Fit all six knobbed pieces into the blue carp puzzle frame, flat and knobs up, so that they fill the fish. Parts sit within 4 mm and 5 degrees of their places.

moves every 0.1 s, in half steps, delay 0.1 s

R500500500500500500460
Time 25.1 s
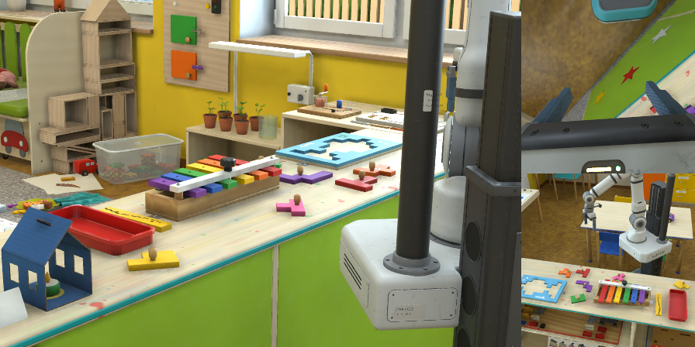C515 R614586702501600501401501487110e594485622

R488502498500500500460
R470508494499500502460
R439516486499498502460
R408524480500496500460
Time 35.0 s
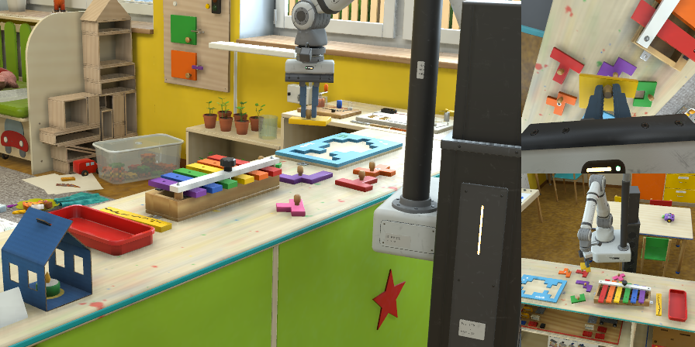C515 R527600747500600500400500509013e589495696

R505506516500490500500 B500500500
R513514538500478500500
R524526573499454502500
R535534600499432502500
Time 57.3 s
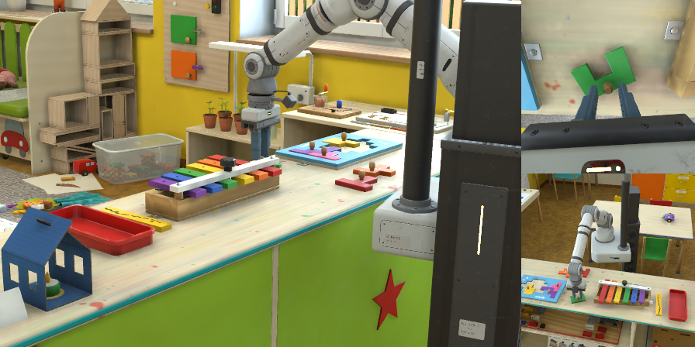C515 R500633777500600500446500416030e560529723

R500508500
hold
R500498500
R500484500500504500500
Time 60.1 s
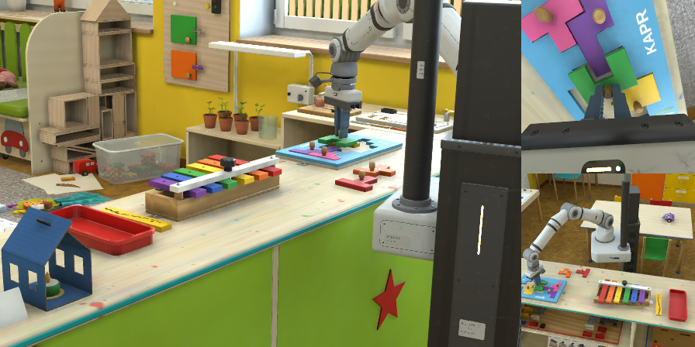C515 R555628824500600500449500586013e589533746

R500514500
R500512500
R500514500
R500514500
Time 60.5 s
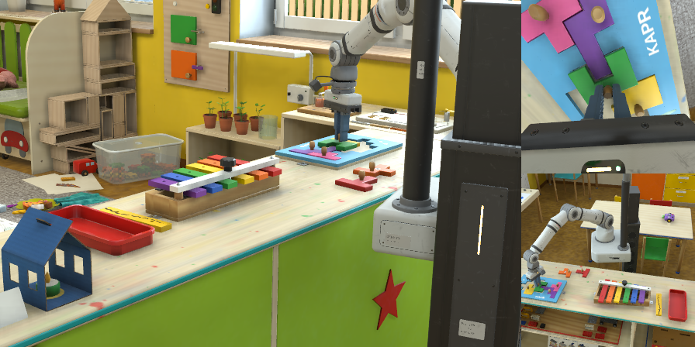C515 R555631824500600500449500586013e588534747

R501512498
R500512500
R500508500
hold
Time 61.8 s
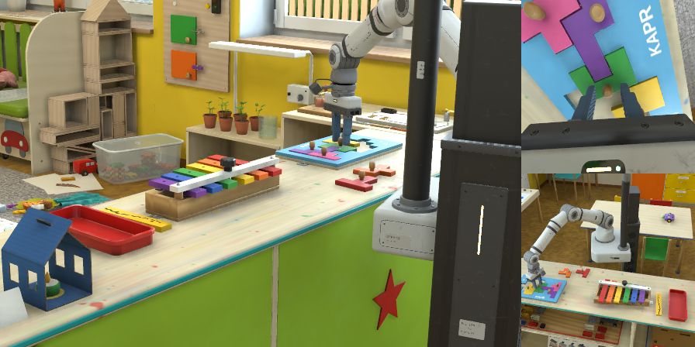C515 R555631824500600500449500586036e589532746

R503436434500504500500
R507460403500508500500
R507486384498510499500
R509496377498510499500
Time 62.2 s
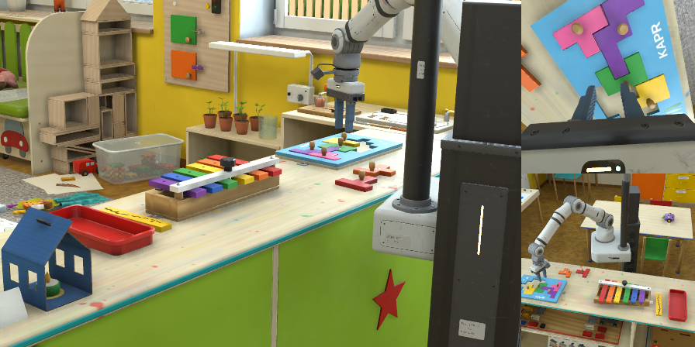C515 R556621812500600501452500588036e590520737

R507498376500512500500
R508498374500512500500
R508498374498512499500
R507500376498512499500
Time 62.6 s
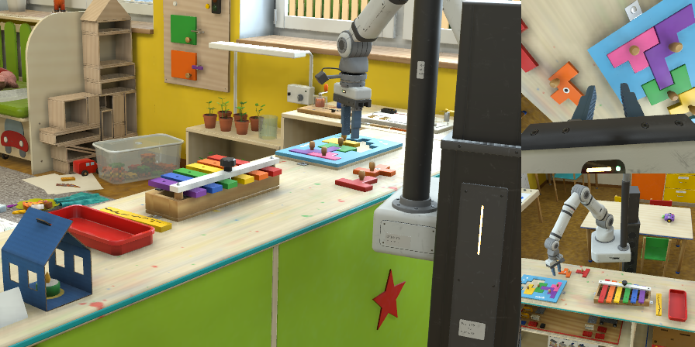C515 R557621787500600501459499591036e593506722

R507500376498512499500
R507498376498510499500
R507506382498508499500
R507520395500508500500
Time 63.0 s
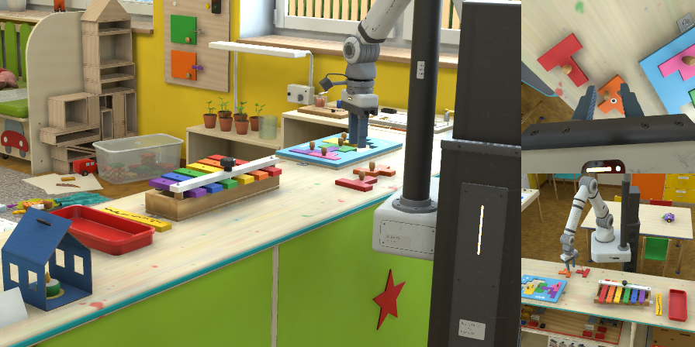C515 R559621761500600500466500594036e596497707

R505532422500506500500
R504534457
R501526485498502499500
hold
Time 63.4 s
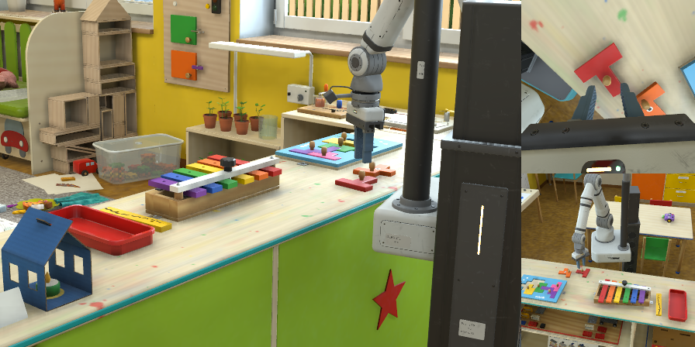C515 R560626745500600501470499595036e595494701

R500502500
hold
hold
R500518500500500500494
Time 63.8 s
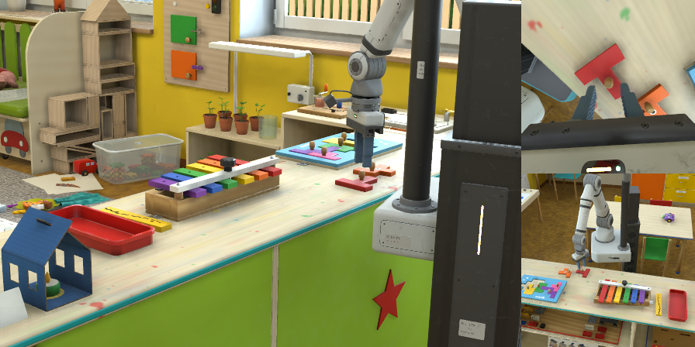C515 R560628745500600500471500596036e595495702

R500538500
R500544500
R499536502500500500468
R500520500
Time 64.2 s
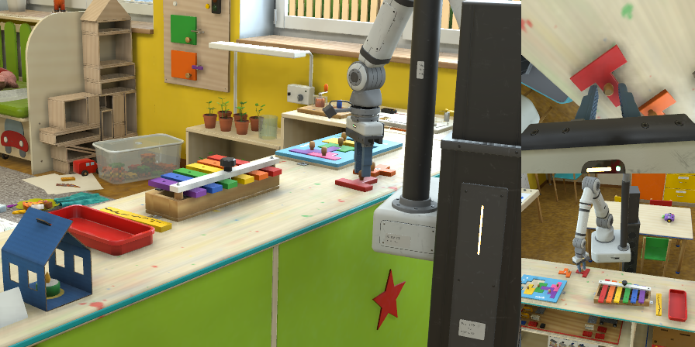C515 R560634745500600500471500596026e592497705

hold
hold
R500496500
R500482500500496500500
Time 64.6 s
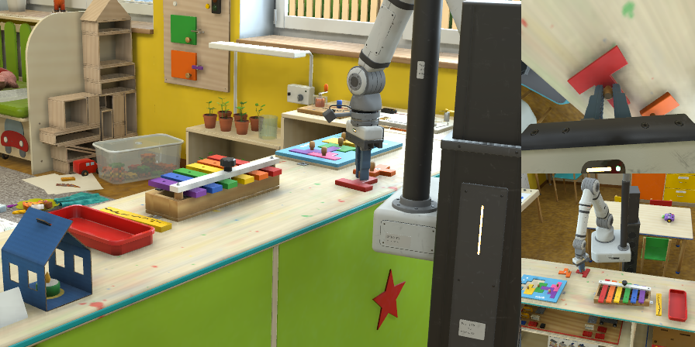C515 R560636745500600500471500596013e590499707

R500460506499490502500
R503434530499474502500
R505420561500458500500
R507432595500442500500
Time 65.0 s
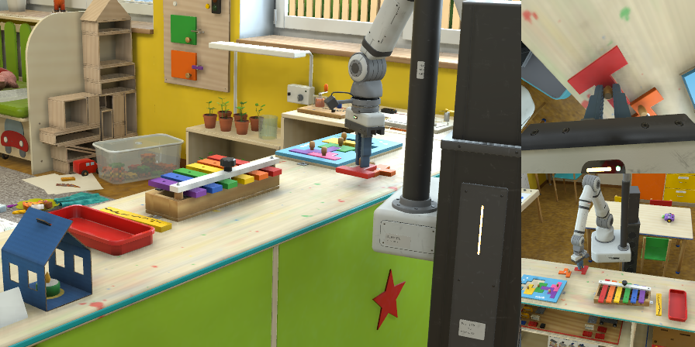C515 R560627749500600500459500591013e594496704

R507456618500432500500
R507482631500426500500
R508494635500422500500
R508500635502420501500
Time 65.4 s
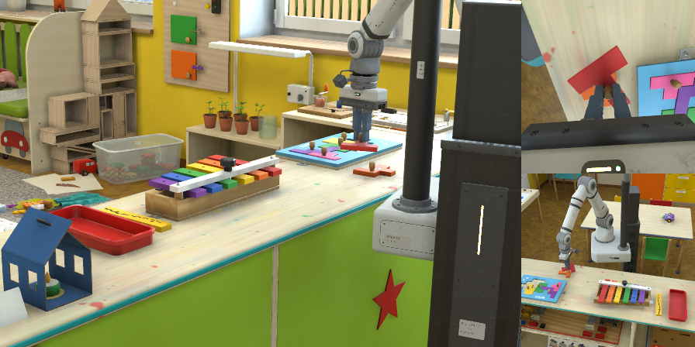C515 R562618772500600499422500562013e597498710

R508502635502418501500
R509502633502420501500
R509502633502422501500
R509504633501428503500
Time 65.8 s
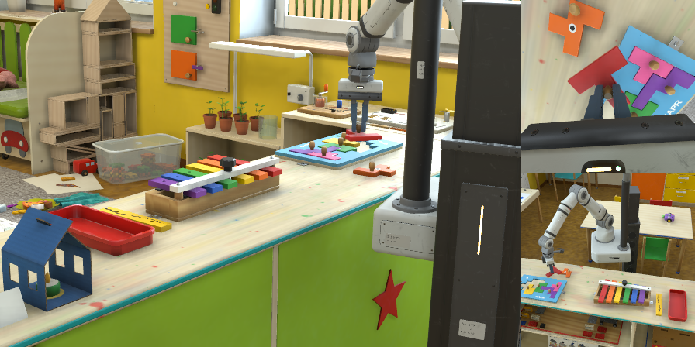C515 R563618800500600500401500511013e595509727

R508512629501434503500
R507532599500448500500
R504550564503464499500
R501546528502482501500
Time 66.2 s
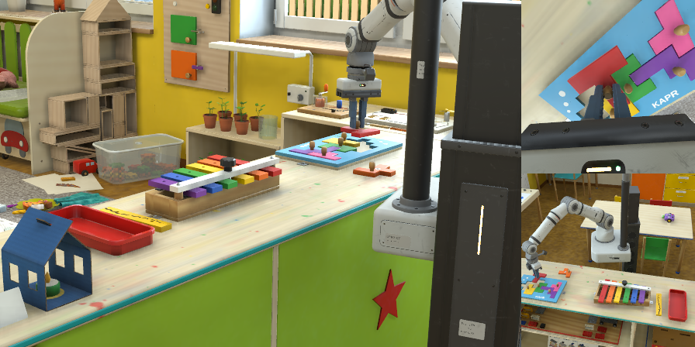C515 R565624824500600499406500467013e594528745

R499530508
R498512499
hold
hold
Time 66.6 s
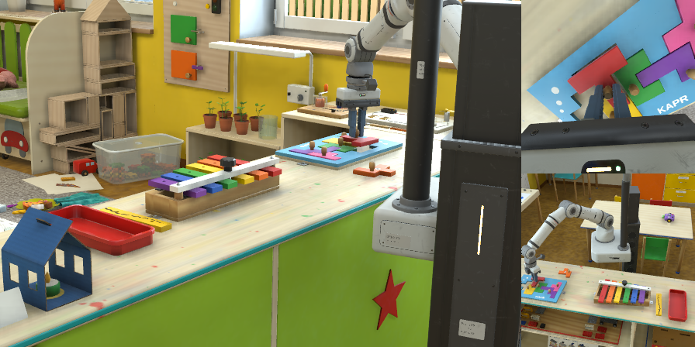C515 R565628825500600500407499464013e594530747

hold
R500504500501498498500
R500508500503498499500
R500514500
R503514499
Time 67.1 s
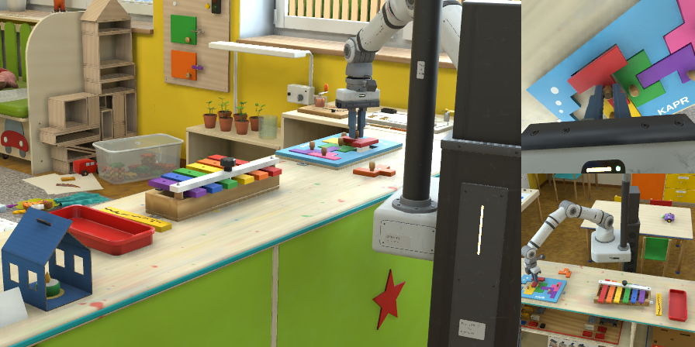C515 R565629825500600500407500464013e594530746

R503516499
R500514500
R498512499
R500510500
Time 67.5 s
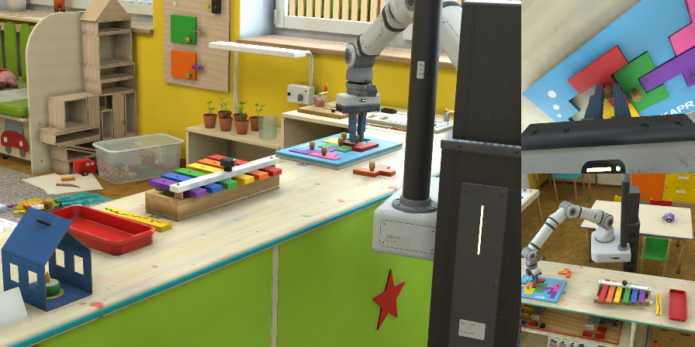C515 R566632825500600501407500464013e594531747

R500506500
hold
hold
hold
R500500500500500500512
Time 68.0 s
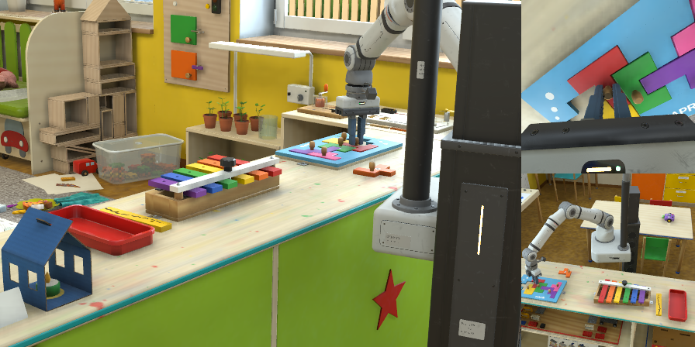C515 R565634825500600501407501464013e593532748

hold
hold
hold
hold
hold
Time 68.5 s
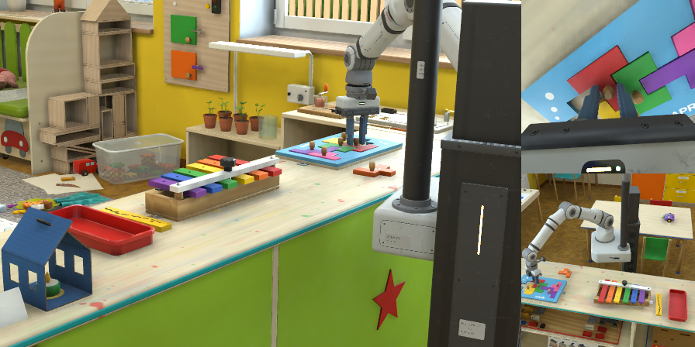C515 R565634825500600501407501464025e593532748

R501490498500500500511
R501474498498500499500
R501454484497502501500
R501440458497504501500
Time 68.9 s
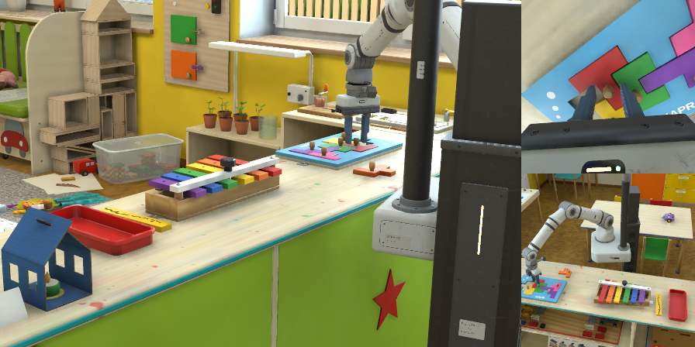C515 R565632825500600501407501464036e594531747

R504444423500508500500
R505466394501512498500
R507490376500516500500
R506498372500516500500
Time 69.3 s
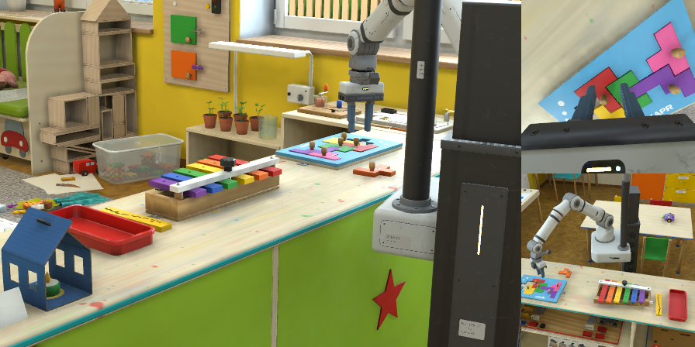C515 R566622811500600500405500469036e595517736

R507498370498516499500
R506498372498516499500
R507506376498516499500
R508514387498514499500
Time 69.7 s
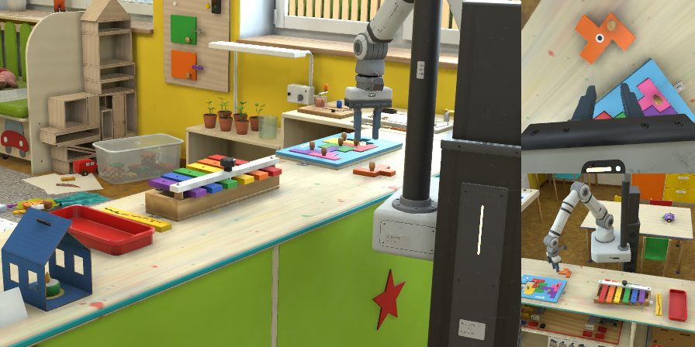C515 R567622785500600500402500480036e598504721

R505524413498510499500
R502528450500506500500
R500524481
R499512496
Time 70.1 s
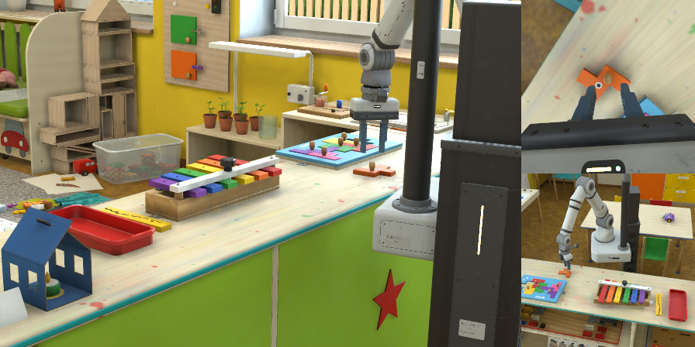C515 R568626767500600500401500487036e598499713

R501504498
hold
hold
R500518500500500500494
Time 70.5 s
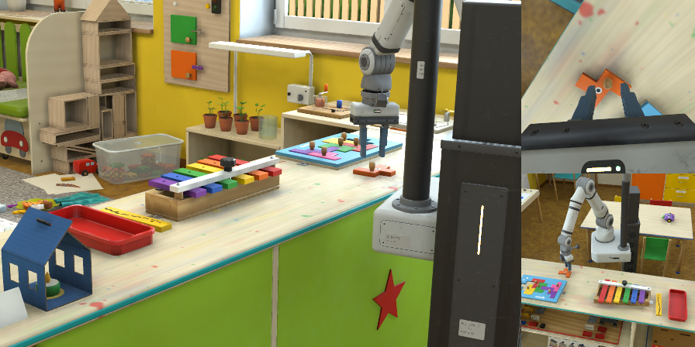C515 R568628766500600500401500487036e598499713

R500536500
R500544500
R499534502500500500468
R500520500
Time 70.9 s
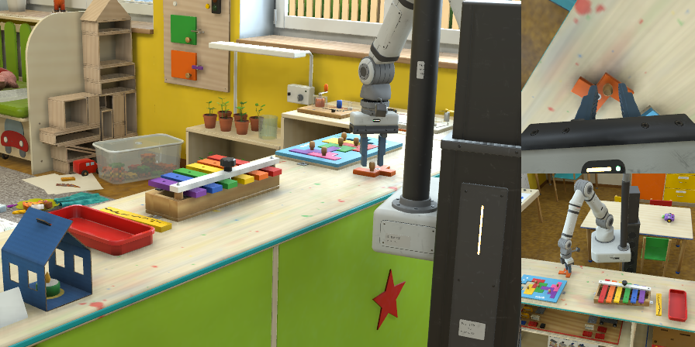C515 R568635766500600500401500487026e596502717

hold
hold
R500498500
R500486500500498500500
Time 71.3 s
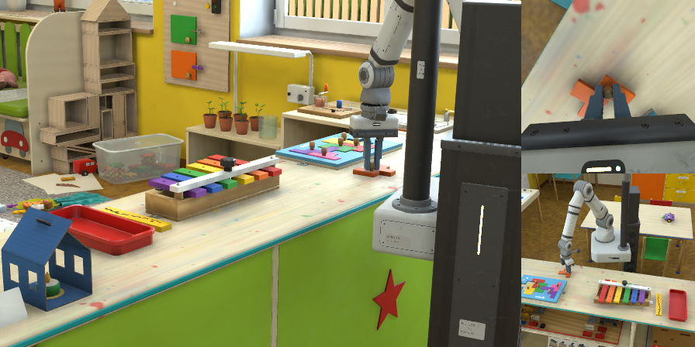C515 R568636767500600500401500487013e595503718

R501466504500492500500
R503438524500478500500
R505422548500462500500
R507432580500446500500
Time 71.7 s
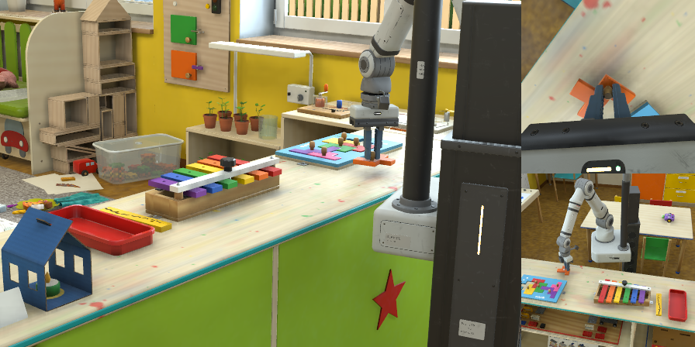C515 R569627770500600500403500477013e597501715

R508454604500436500500
R509478619500430500500
R510492623500426500500
R512498624500424500500
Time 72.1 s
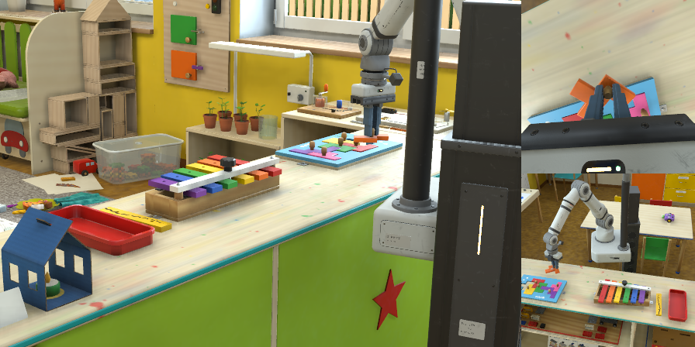C515 R571619794500600500427500432013e599506725

R510502623500424500500
R510502623501426503500
R510502623501428503500
R511506621502434501500
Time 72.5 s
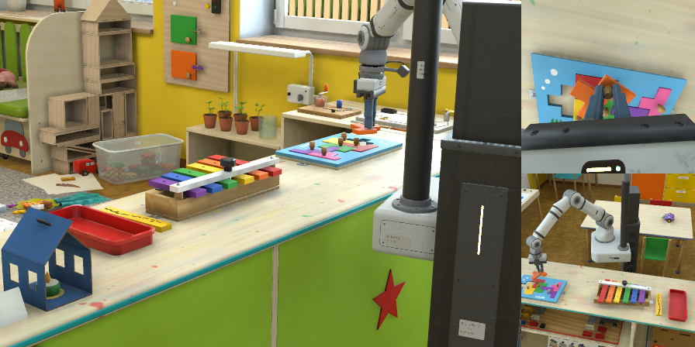C515 R573619819500600499471499404013e599520740

R509516613502444501500
R507532580502462501500
R505544544502478501500
R499540515502490501500
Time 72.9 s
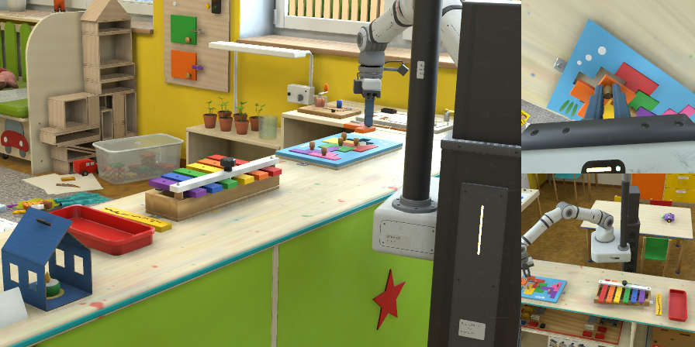C515 R575624835500600499498499400013e599534751

R499526504
R500510500
hold
hold
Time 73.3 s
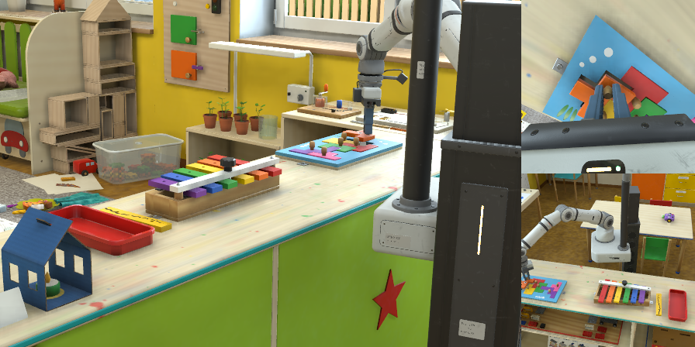C515 R575628837500600500501500400013e598538753

hold
R500504500
R501508498500498500500
R502514501
R502516501
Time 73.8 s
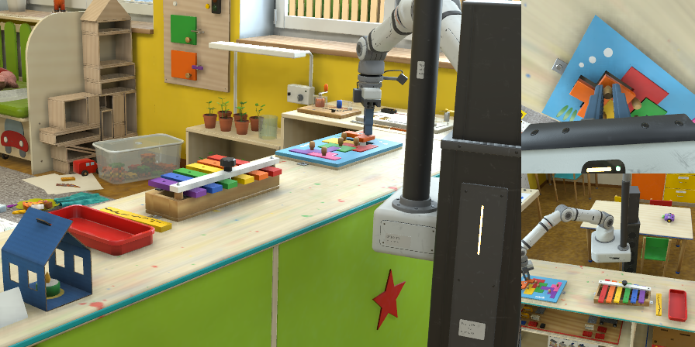C515 R575629836500600500501500400013e598538753

R500516500
R500514500
R500512500
R500510500
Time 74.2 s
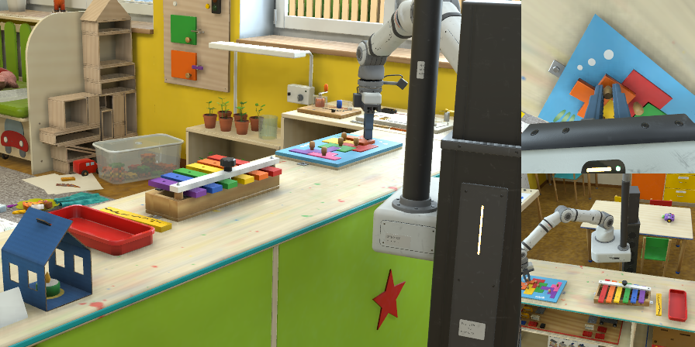C515 R575633837500600500502500400013e598540754

R500506500
hold
hold
R500502500500500500512
hold
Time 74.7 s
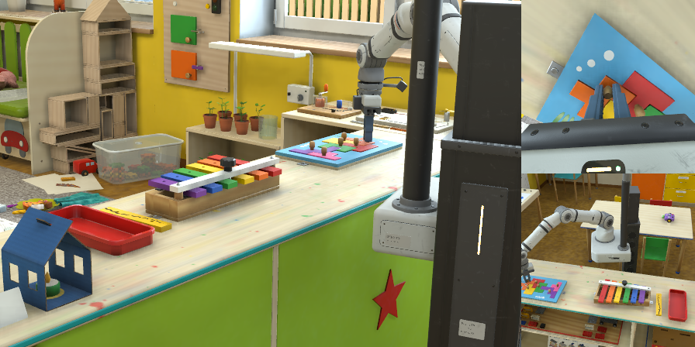C515 R575634837500600500502500400013e598540754

hold
hold
hold
hold
R501490498500500500505
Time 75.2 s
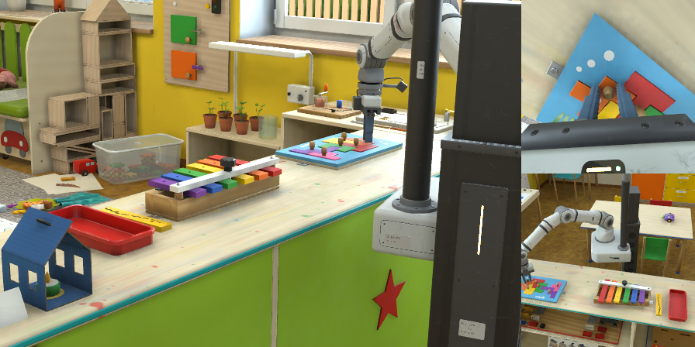C515 R575634837500600500502500400025e598541754

R501474498
R501446496500500500533
R502416488
R508398469500500500540
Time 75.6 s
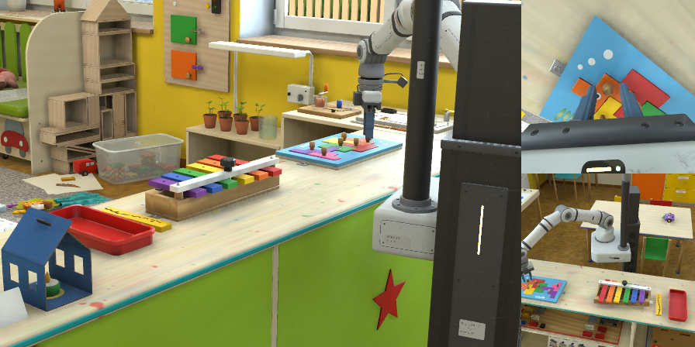C515 R575629836500600500502500400039e599538753

R516398440500500500540
R523412417500500500540
R528426402500500500540
R531438392500500500535
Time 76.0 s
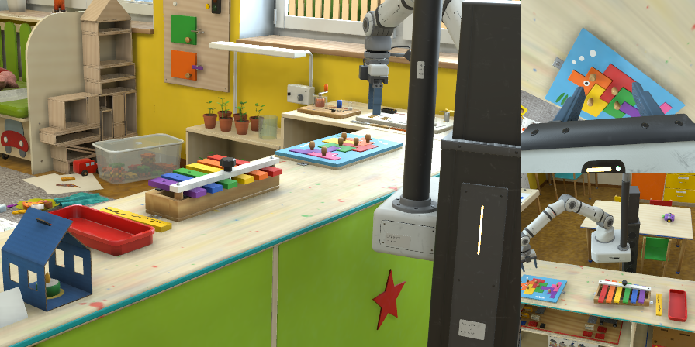C515 R578610826500600500502500400075e602520741

R532446389
R533454387
R532462390
R526472408
